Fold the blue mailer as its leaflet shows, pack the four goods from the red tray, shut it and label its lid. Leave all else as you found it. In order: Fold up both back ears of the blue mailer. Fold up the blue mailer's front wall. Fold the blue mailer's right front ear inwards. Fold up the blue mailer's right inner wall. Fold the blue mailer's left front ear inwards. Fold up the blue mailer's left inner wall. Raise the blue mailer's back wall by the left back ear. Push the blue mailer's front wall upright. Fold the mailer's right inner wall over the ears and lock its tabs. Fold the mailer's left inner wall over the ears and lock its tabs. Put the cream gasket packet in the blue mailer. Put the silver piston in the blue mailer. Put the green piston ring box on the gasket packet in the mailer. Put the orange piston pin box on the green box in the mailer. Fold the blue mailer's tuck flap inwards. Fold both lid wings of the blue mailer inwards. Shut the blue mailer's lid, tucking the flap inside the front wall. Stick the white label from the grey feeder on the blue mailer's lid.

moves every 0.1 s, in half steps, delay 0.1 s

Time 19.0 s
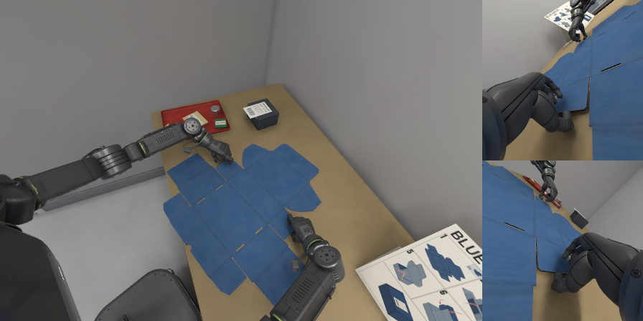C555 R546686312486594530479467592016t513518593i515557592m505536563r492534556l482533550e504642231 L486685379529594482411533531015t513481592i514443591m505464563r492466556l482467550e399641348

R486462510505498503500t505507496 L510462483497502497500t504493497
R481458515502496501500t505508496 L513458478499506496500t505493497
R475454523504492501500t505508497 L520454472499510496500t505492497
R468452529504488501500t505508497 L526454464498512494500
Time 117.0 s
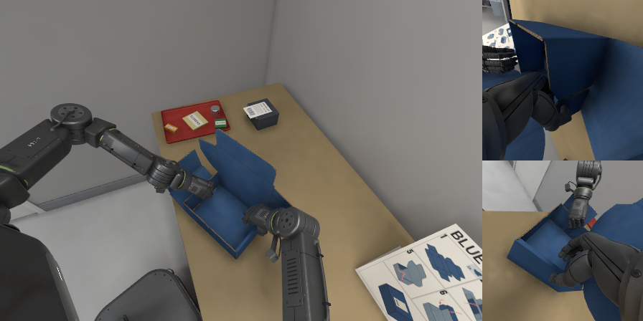C555 R513659305499600500425499566034t513516605i518563605m503563606r489563603l477564592e518607219 L474675346530573561428476565000t514471591i516459591m506462552r492464547l482465543e380614363

L500500500467488531500i503514489
L500502500467488531500
L498502501467486531500e534484495
L498502499474490525500
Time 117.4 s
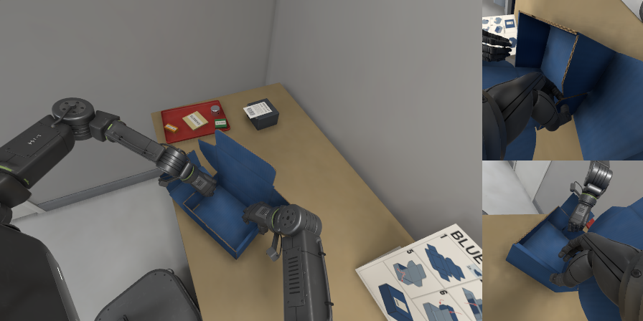C555 R513658304499600500425499566034t513516605i518563605m503563606r489563603l477564592e518606219 L473675345512588547427476564000t515471591i516459591m506462552r492464547l482465543e385610363

hold
hold
Lt501482489
hold
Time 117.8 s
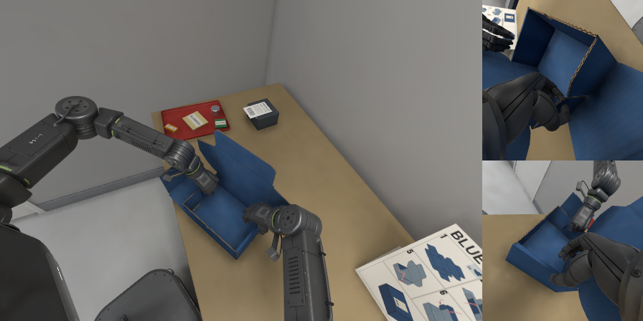C555 R513658304499600500425499566034t513516605i518563605m503563606r489563603l477564592e518605219 L473676345501593536427476564000t515471591i516459591m506462552r492464547l482465543e388609363

hold
Li503515488
hold
R499498498
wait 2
R486498510t500497500i500503500m500503500r500504499l500504500
R472500520500502500500t500491500i500509500m500509500r500510499l500510500
R461500527t500486500i500514500m500514500r500512500l500514498 Li504515487
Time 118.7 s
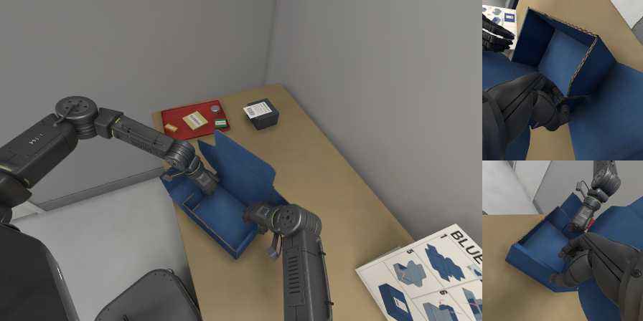C555 R512657305499600500425499566037t513515605i518564605m503564606r489564602l477566592e518605219 L473676345500593536427476564000t515471591i516459591m506462552r492464547l482465543e388609363

R458500529t500483500i500517500m500517500r500516500l500514496
R458500529500504500500r500512500
R456500530
R458500529
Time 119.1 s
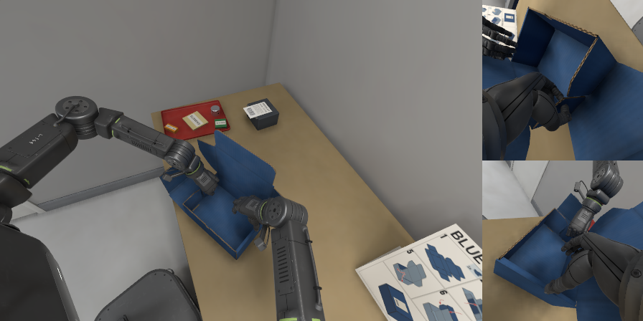C555 R506658310499600500426500567072t513497605i518582606m503582606r489581602l477580590e517606223 L473676345500593536427476564000t515471591i516459591m506462552r492464547l482465543e388609363

R458502528502502499500r500501500
R467516523 Lt501482490
R473534517e494510518
R484554508500502500500
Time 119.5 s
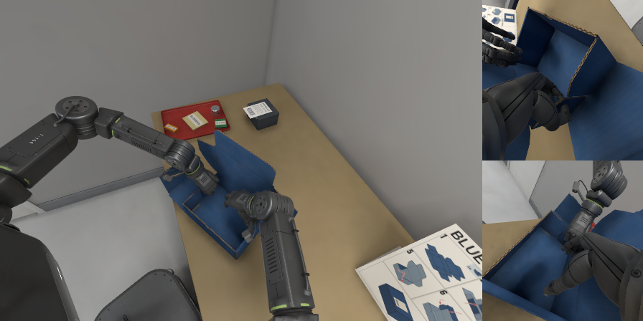C555 R499659315499600500427500568074t513496605i518582606m503583606r489583602l477581589e516606227 L473676345500593536427476564000t515471591i516459591m506462552r492464547l482465543e388609363

R492568502 Li504516486
R496578499
R498582499l500502499
R498582499
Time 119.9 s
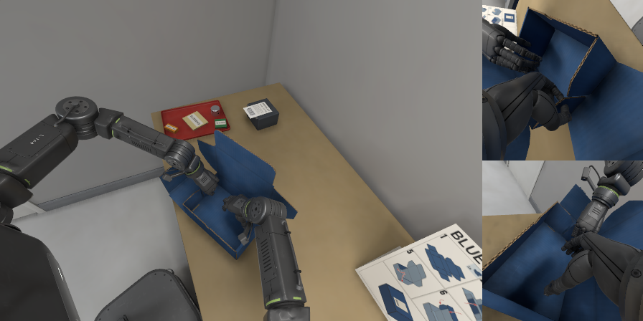C555 R498670316499600500427500569074t513496605i518582606m503583606r489583602l477581589e515610229 L473676345500593536427476564000t515471591i516459591m506462552r492464547l482465543e388609363

R498578499
R498568499
R499554498e490526509
R499540498 Lt500483490i504516485
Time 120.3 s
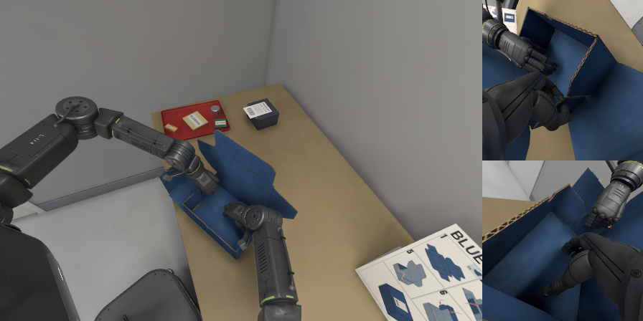C555 R498683316499600500427500569074t513496605i518582606m503583606r489583602l477581589e514618231 L473676345500593536427476564000t515471591i516459591m506462552r492464547l482465543e388609363

R499530498
Rm499500500
R499524496
R501524496m499501501
